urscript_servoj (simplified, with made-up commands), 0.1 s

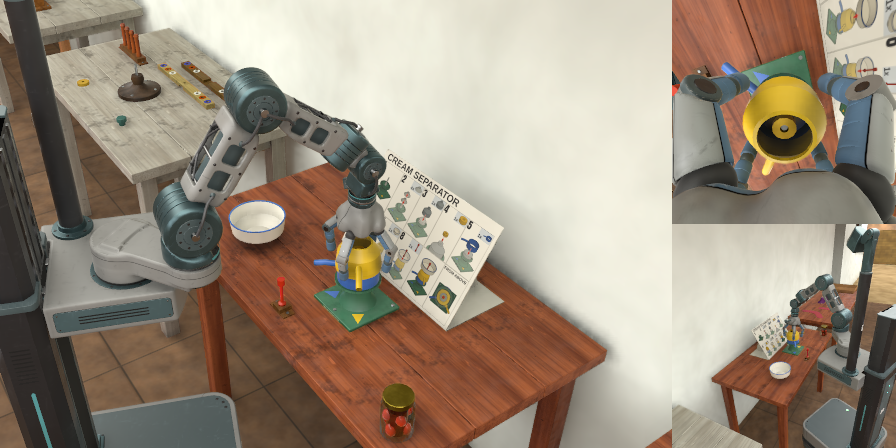R joints 38 -47 26 110 -8 42 57, 554 0 140, 0 11 -99, 75 -66 -8, 118, tips 0 -68 157, 68 0 158, 0 68 158, -68 0 157. Torso joints 554. Base. Camera 197 -1358 1216, 18 80 -58, 98 -22 0
servoj([0.6545, -0.8209, 0.4569, 1.9282, -0.1480, 0.7374, 0.9889])
rq_move(68)
set_thumb([0.000, -0.068, 0.157])
set_index([0.068, 0.000, 0.158])
set_middle([0.000, 0.068, 0.158])
set_ring([-0.068, 0.000, 0.157])
set_torso([0.554])
set_base([0.000, 0.000, 0.0000])

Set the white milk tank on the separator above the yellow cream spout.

servoj([0.6538, -0.8198, 0.4468, 1.9272, -0.1493, 0.7480, 0.9905])
set_thumb([0.000, -0.069, 0.157])
set_index([0.069, 0.000, 0.157])
set_middle([0.000, 0.069, 0.158])
set_ring([-0.069, 0.000, 0.157])
